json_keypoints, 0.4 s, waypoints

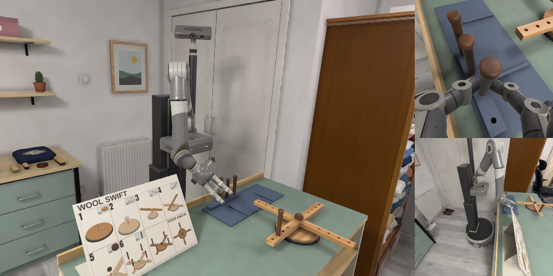R 410 -46 106, 33 66 -68, 90 -44 0, 13, tips 0 -18 175, 30 111 168, 0 18 177, -30 112 168. Base. Camera 1265 -997 710, -69 68 -25, 70 72 4
{"arm": {"points": [371.0, -125.0, 187.5, 395.3, -38.5, 106.2, 424.9, -53.0, 106.4], "thumb": [0.0, -18.2, 175.4], "index": [30.3, 111.0, 168.0], "middle": [0.0, 18.1, 177.5], "ring": [-30.3, 111.6, 167.8]}, "base": [0.0, 0.0, 0.000]}

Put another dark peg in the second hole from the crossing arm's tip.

{"arm": {"points": [416.4, -115.9, 209.5, 446.3, -32.0, 128.5, 464.3, -40.8, 128.5], "thumb": [0.0, -6.1, 170.3], "index": [30.3, 99.9, 174.5], "middle": [0.0, -1.6, 169.0], "ring": [-30.3, 104.7, 171.7]}, "base": [0.1, 0.0, -0.001]}
